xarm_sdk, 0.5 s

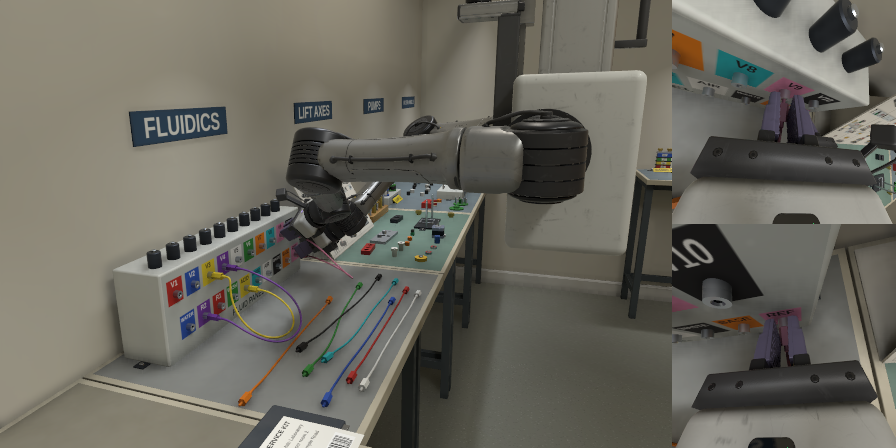R 635 -251 70, 81 1 -59, 1 -100 -1, 13. L 629 -163 148, 82 -24 -52, 0 -90 43, 13. Base. Camera 51 976 494, 35 -90 -25, -93 -36 -2
right.set_servo_cartesian([634.9, -250.6, 69.9, -179.1, -54.1, -0.2])
right.set_gripper_position(119)
left.set_servo_cartesian([629.3, -163.4, 148.4, 140.8, -47.7, 31.2])
left.set_gripper_position(118)
base.move(0.0, 0.0, 0.0)

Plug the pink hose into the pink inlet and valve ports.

right.set_servo_cartesian([649.8, -251.3, 71.7, -179.4, -55.3, -0.4])
right.set_gripper_position(3)
left.set_servo_cartesian([653.9, -159.1, 153.5, 139.9, -49.1, 32.2])
left.set_gripper_position(0)
